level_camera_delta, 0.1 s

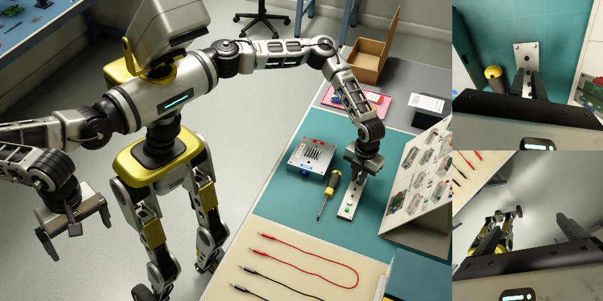R -318 806 553, 0 100 0, -76 0 -65, 110. L 391 1118 974, 0 100 0, 72 0 -69, 16. Base. Camera 2005, -2 71 70, 100 2 0

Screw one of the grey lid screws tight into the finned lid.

R500500500 L500503500500500500500 B500500500
